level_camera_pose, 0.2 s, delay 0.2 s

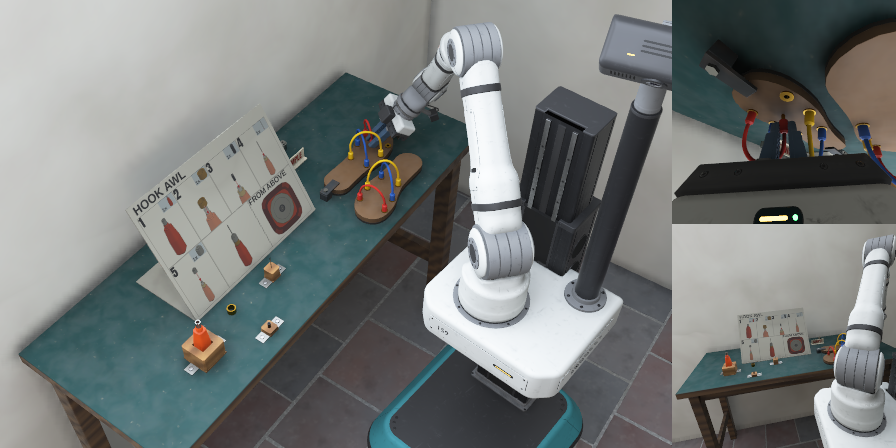R 71 1437 1623, -61 79 -1, 27 20 -94, 11. Base. Camera 1486, -1 73 68, 100 2 0
R518859656439579499527520406011 B500500500

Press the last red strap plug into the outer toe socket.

R519857656440579490532513406000
